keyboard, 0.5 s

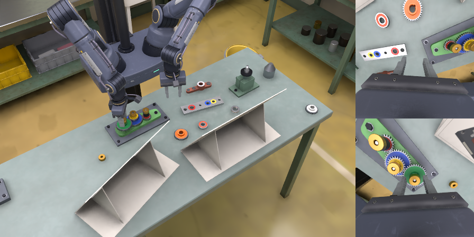R -278 1157 1010, 0 100 0, -8 0 -100, 45. L -51 1108 1115, 0 100 0, -100 0 -9, 45. Base. Camera 2091, -2 75 66, 100 3 0

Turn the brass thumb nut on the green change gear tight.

R> q61
